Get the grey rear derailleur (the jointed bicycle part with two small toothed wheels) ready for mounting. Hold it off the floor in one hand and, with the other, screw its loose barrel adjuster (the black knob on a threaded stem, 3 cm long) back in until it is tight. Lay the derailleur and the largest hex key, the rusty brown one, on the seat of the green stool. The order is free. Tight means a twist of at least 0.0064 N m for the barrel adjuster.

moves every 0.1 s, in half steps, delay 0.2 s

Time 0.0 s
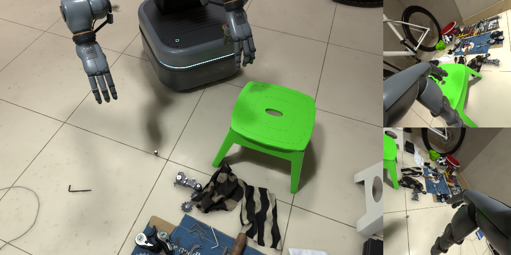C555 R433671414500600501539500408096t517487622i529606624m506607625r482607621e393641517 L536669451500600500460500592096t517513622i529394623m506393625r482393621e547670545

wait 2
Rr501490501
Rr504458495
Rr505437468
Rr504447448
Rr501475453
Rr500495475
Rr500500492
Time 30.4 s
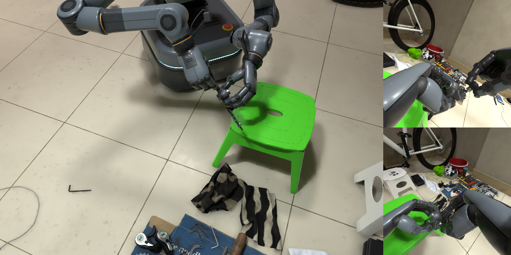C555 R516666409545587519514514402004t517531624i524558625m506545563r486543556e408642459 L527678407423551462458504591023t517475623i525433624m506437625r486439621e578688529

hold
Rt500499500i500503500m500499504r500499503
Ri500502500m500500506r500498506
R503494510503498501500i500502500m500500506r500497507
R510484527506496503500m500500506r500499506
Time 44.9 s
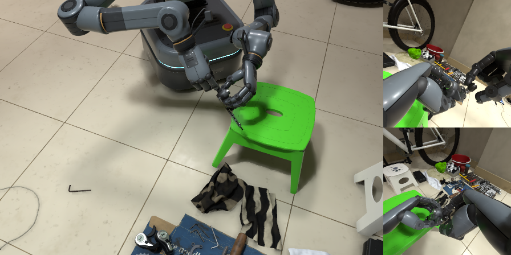C555 R515666411543587524516519403010t517528624i525565625m506544575r487540566e408641458 L527678407423551462458504591023t517475623i525433624m506437625r486440621e578688529

hold
R498500501
hold
hold
R511502469
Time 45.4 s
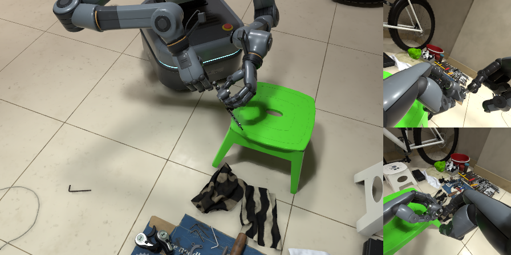C555 R512668412543587524516519403009t517528624i525565625m506544575r487540566e405640461 L527678407423551462458504591023t517475623i525433624m506437625r486440621e578688529

R521504446498500501500
R522498468
R516490505
R517486516
R521486509499502498500
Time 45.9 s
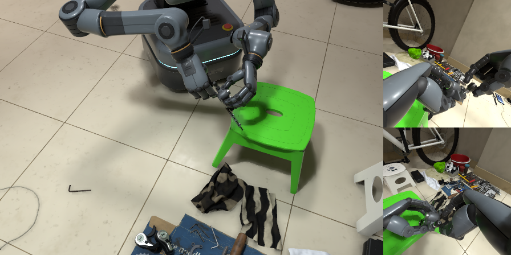C555 R515668405542587524516519403009t517528624i525564625m506544575r487540566e410642457 L527678407423551462458504591023t517475623i525433624m506437625r486440621e578688529

R524488499
R522490495t502502499
R505492522
R486496550
R480502531
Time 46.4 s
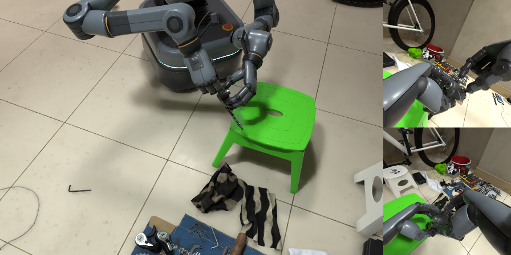C555 R520665407543587523515518403011t517527624i525564625m506544575r487540566e414643454 L527678407423551462458504591023t517475623i525433624m506437624r486440621e578688529

R485508497
R483512484
R479512491
R477510503
R479508507
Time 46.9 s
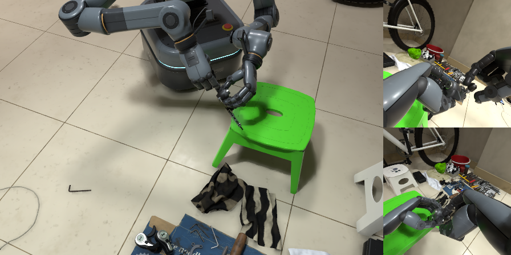C555 R516666411543587523515518403010t517528623i525565625m506544575r487540566e409642458 L527678407423551462458504591023t517475623i525434624m506437624r486440621e578688529

R496508480
R514506450
R519498467
R515490503
R517486516t500500501
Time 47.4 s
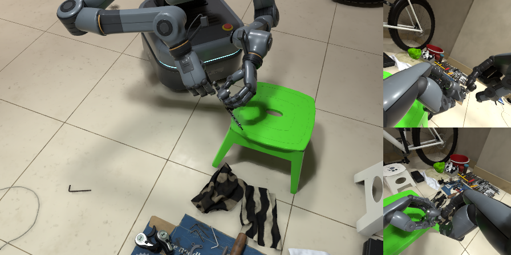C555 R513668408543587523515518403009t517528623i525565625m506544575r487540566e409643458 L527678407423551462458504591023t517475623i525433624m506437624r486440622e578688529

R522486511 Lt504464486m500512495r500503498
R524488499
R522490495
R504492520e494490501 Lr500504499
R486494550t500502499
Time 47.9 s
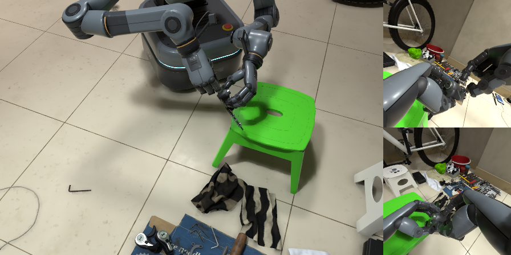C555 R519666407543587523515518403012t517526624i525564625m506544575r487540566e413643455 L527678407423551462458504591023t517475623i525433624m506437625r486440621e578688529

R481500533
R485508497t500500499
R483512484t500499500
R479512491
R477512503
